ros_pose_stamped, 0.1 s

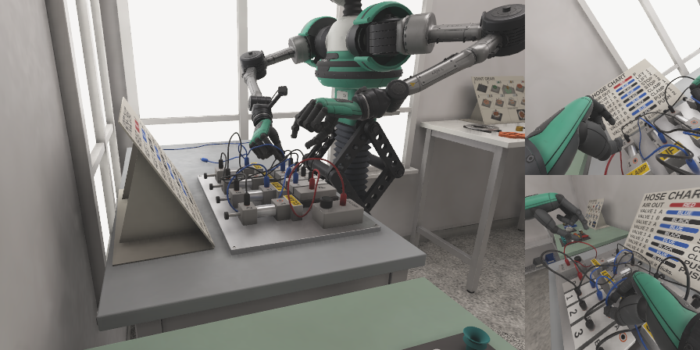R 354 247 91, -42 50 -76, 76 65 1, 0, tips 16 38 125, 17 54 126, 6 43 72, -10 40 64, -21 39 58. L 371 435 191, 57 -16 -81, -81 7 -59, 15, tips 15 -26 124, 15 -68 125, 6 -44 74, -10 -40 66, -21 -39 59. Base. Camera 698 1172 365, -28 -91 -31, -95 30 0
right_pose: {position: {x: 0.3537, y: 0.2471, z: 0.0909}, orientation: {x: -0.388, y: -0.853, z: -0.151, w: 0.315}}
right_gripper: {position: 0.0000}
right_thumb: {thumb_x: 0.0160, thumb_y: 0.0383, thumb_z: 0.1252}
right_index: {index_x: 0.0171, index_y: 0.0538, index_z: 0.1262}
right_middle: {middle_x: 0.0063, middle_y: 0.0434, middle_z: 0.0720}
right_ring: {ring_x: -0.0101, ring_y: 0.0402, ring_z: 0.0637}
right_little: {little_x: -0.0214, little_y: 0.0389, little_z: 0.0579}
left_pose: {position: {x: 0.3712, y: 0.4355, z: 0.1911}, orientation: {x: -0.630, y: 0.711, z: -0.262, w: 0.170}}
left_gripper: {position: 0.0146}
left_thumb: {thumb_x: 0.0148, thumb_y: -0.0261, thumb_z: 0.1242}
left_index: {index_x: 0.0149, index_y: -0.0678, index_z: 0.1249}
left_middle: {middle_x: 0.0064, middle_y: -0.0436, middle_z: 0.0738}
left_ring: {ring_x: -0.0098, ring_y: -0.0400, ring_z: 0.0658}
left_little: {little_x: -0.0213, little_y: -0.0394, little_z: 0.0593}
base: {forward: 0.0000, left: 0.0000, turn_left: 0.000}

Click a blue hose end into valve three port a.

right_pose: {position: {x: 0.3528, y: 0.2442, z: 0.0776}, orientation: {x: -0.390, y: -0.853, z: -0.146, w: 0.315}}
right_thumb: {thumb_x: 0.0160, thumb_y: 0.0484, thumb_z: 0.1223}
right_index: {index_x: 0.0181, index_y: 0.0438, index_z: 0.1232}
right_middle: {middle_x: 0.0063, middle_y: 0.0434, middle_z: 0.0703}
right_ring: {ring_x: -0.0101, ring_y: 0.0411, ring_z: 0.0617}
right_little: {little_x: -0.0203, little_y: 0.0388, little_z: 0.0566}
left_pose: {position: {x: 0.3719, y: 0.4358, z: 0.1907}, orientation: {x: -0.630, y: 0.711, z: -0.262, w: 0.169}}
left_gripper: {position: 0.0144}
left_thumb: {thumb_x: 0.0148, thumb_y: -0.0262, thumb_z: 0.1242}
left_index: {index_x: 0.0148, index_y: -0.0672, index_z: 0.1248}
left_middle: {middle_x: 0.0063, middle_y: -0.0438, middle_z: 0.0741}
left_ring: {ring_x: -0.0098, ring_y: -0.0401, ring_z: 0.0659}
left_little: {little_x: -0.0211, little_y: -0.0394, little_z: 0.0593}
base: {forward: 0.0000, left: -0.0001, turn_left: 0.000}
